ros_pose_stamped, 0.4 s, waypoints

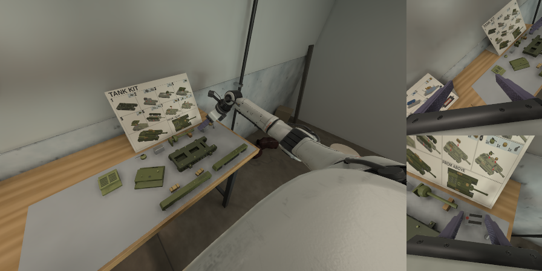R 648 -417 37, 55 21 -81, 36 -93 0, 64. L 466 295 351, 71 -23 -66, -50 -83 -25, 128. Base. Camera 138 -49 514, 61 -43 -67, -58 -81 0
right_pose: {position: {x: 0.6475, y: -0.4168, z: 0.0367}, orientation: {x: -0.935, y: -0.174, z: -0.305, w: 0.056}}
right_gripper: {position: 0.0644}
left_pose: {position: {x: 0.4661, y: 0.2952, z: 0.3515}, orientation: {x: -0.863, y: 0.293, z: -0.411, w: 0.006}}
left_gripper: {position: 0.1280}
base: {forward: 0.0000, left: 0.0000, turn_left: 0.000}

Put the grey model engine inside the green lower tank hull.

right_pose: {position: {x: 0.6471, y: -0.4172, z: 0.0370}, orientation: {x: -0.935, y: -0.173, z: -0.305, w: 0.055}}
right_gripper: {position: 0.0474}
base: {forward: 0.0001, left: 0.0000, turn_left: 0.000}
